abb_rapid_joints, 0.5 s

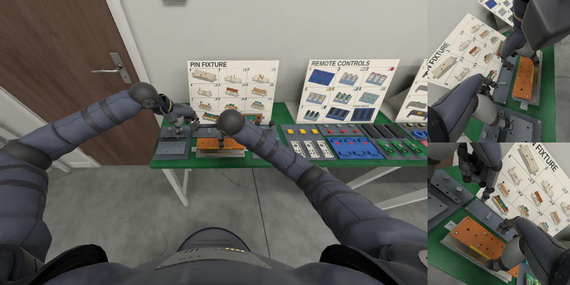R joints 46 16 -54 112 19 -102 55, 514 -29 875, -1 -2 -100, 100 6 -1, 70, tips 15 4 125, 23 89 125, 6 89 125, -10 40 64, -21 39 59. L joints 69 45 -68 109 70 -64 13, 531 105 919, 0 0 -100, -67 74 0, 59, tips 16 4 125, 15 -97 126, 6 -43 75, -10 -40 66, -21 -39 59. Torso joints 643. Base. Head 0 52. Camera 125 0 1347, 62 0 -79, 0 -100 0
T_ROB_R: MoveAbsJ [46.1,16.5,-54.1,111.8,18.5,-102.4,55.1], vmax, fine, tool0;
T_ROB_R: g_MoveTo 70.3;
T_ROB_R: Set_thumb [15.3,3.9,124.7];
T_ROB_R: Set_index [23.4,89.2,125.4];
T_ROB_R: Set_middle [6.2,89.1,125.5];
T_ROB_R: Set_ring [-9.8,40.0,63.6];
T_ROB_R: Set_little [-21.4,39.1,58.9];
T_ROB_L: MoveAbsJ [68.6,45.4,-68.1,109.1,70.0,-64.1,12.9], vmax, fine, tool0;
T_ROB_L: g_MoveTo 59.3;
T_ROB_L: Set_thumb [15.5,4.2,125.0];
T_ROB_L: Set_index [15.3,-96.7,126.0];
T_ROB_L: Set_middle [6.4,-43.5,74.5];
T_ROB_L: Set_ring [-9.9,-40.2,66.0];
T_ROB_L: Set_little [-21.1,-39.0,59.3];
Set_torso [642.9];
Set_base [0.0,0.0,0.0];
Set_head [0.0,52.0];

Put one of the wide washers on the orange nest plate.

T_ROB_R: MoveAbsJ [48.1,26.8,-45.9,118.2,35.2,-97.2,39.8], vmax, fine, tool0;
T_ROB_R: g_MoveTo 70.2;
T_ROB_R: Set_thumb [15.3,3.7,124.7];
T_ROB_R: Set_index [23.4,88.8,125.3];
T_ROB_R: Set_middle [6.1,88.9,125.4];
T_ROB_R: Set_ring [-9.8,39.9,65.9];
T_ROB_R: Set_little [-20.9,39.5,58.6];
T_ROB_L: MoveAbsJ [68.0,43.4,-66.8,91.2,79.3,-61.0,-8.2], vmax, fine, tool0;
T_ROB_L: g_MoveTo 28.7;
T_ROB_L: Set_thumb [15.6,-16.6,106.3];
T_ROB_L: Set_index [16.3,-74.3,107.1];
T_ROB_L: Set_middle [6.4,-43.5,74.6];
T_ROB_L: Set_ring [-10.0,-40.3,65.6];
T_ROB_L: Set_little [-20.9,-39.6,58.5];
Set_torso [643.8];
Set_head [-0.1,52.0];
